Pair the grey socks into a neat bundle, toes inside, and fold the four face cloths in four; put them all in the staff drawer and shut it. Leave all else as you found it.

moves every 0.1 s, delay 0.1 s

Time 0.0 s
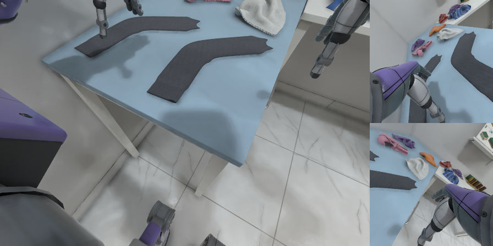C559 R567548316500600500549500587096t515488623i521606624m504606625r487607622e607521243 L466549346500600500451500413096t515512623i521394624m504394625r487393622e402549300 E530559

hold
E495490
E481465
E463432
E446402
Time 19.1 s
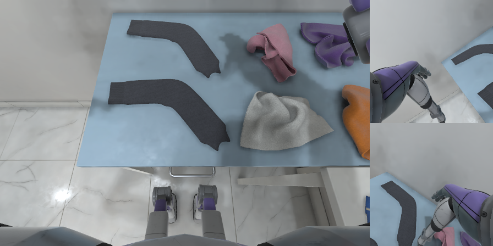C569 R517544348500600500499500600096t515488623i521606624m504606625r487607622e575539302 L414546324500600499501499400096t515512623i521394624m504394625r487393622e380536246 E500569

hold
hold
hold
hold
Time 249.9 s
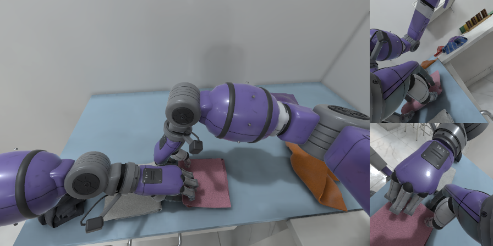C546 R499605306541591505409541490024t515527624i521566625m504567625r487567622e573558299 L501605285541591505409541490017t516467624i521435625m504435624r487439621e392554257 E494546

R496474501500503505500 L491475500499498505500t500504501r500498500
R504471507500508507500 L488473503499494507500t500505501i500499500m500499500r500494500
R510471511500512508500 L486474504498491508500
R508483508 L492485503
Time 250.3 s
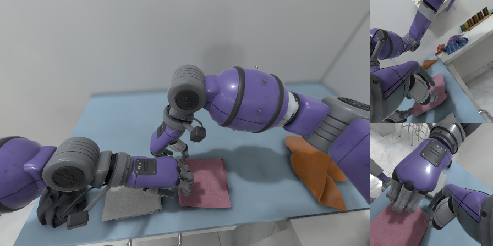C546 R499594308533594502406533498024t515527624i521566625m504567625r487567622e578554299 L496595286532595505407533484021t515471624i521434626m504435625r487435621e389547255 E494546

Lm500499500
hold
hold
L500500500
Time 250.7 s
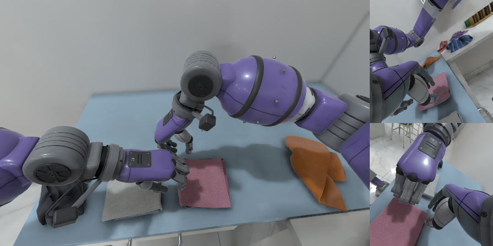C546 R500591309531595500405531501024t515527624i521566625m504567625r487567622e579553299 L495592286530595505407530481024t515472625i521434626m504434625r487433621e389546255 E494546

hold
hold
R503496503500502501500 L498497502500498501500
R508491506500505502500 L496492504499496503500
R514486509501509504500 L493487507499494504500
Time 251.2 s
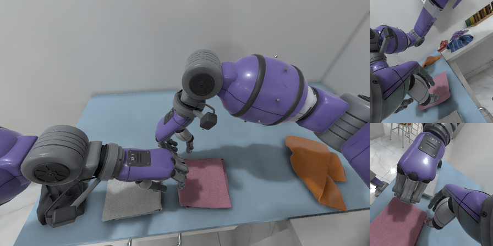C546 R501589311529596499404529505024t515527624i521566625m504567625r487567622e581553298 L494591287528596506407528478024t515472625i521434626m504434625r487433621e389545255 E494546

R518482511501511505500 L490485509499492506500
R523480513501513506500 L489483511498490507500
R529480514501515506500 L489482514498489508500
R533484512501515506500 L490485516498490507500
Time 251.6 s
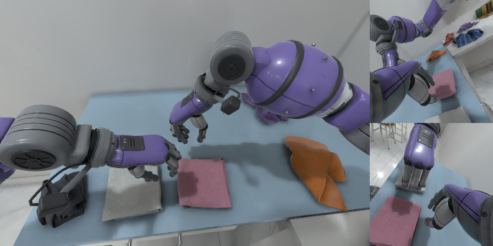C546 R510581316520598496405521523024t515527624i521566625m504567625r487567622e592550294 L489584292518598506409519464024t515472625i521434626m504433625r487433621e388540256 E494546

R535487510501514505500 L491488517498490506500
R537490508501512504500 L492490518498490504500
R540492507502511503500 L491491519498490503500
R544493507502511503500 L492492521498490503500
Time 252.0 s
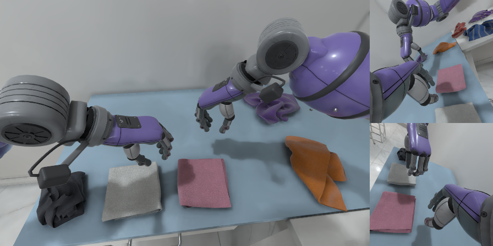C546 R526576320513599495410513542024t515527624i521566625m504567625r487567622e606547283 L485579300510599505414511450024t515472625i521434626m504433625r487433621e389537258 E494546

R547493507502510503500 L492493522498491502500
R548493507502510502500e530485464 L493494522499491502500e505492507
R550494506502511502500 L493494522499490503500
R551495506502511503500 L493494521499490503500
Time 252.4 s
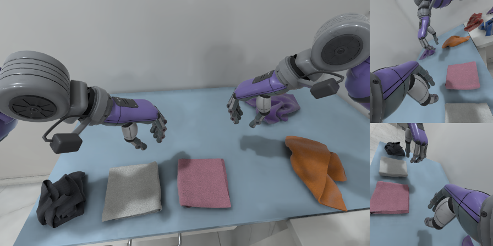C546 R547573323508600497418508556024t515527624i521566625m504567625r487567622e620542267 L481576309506600503422507438024t515472625i521434626m504433625r487433621e391534262 E494546

R552496506501510503500 L494495521498491502500
R551496506501510503500 L494496519498491502500
R552497507502511503500 L494497518499490503500
R550499505502511502500 L495498514499491503500
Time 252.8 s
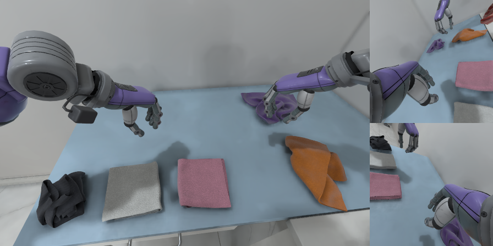C546 R569572326502600498427503568024t515527624i521566625m504567625r487567622e627535251 L478574318502600501431502427024t515472625i521434626m504433625r487433621e394533265 E494546

R550499505502511502500 L496499512499491502500
R547500505501509501500 L496500510499493501500
R547501504500508500500 L496500509500496501500
R547503503500508500500 L496500507500497500500
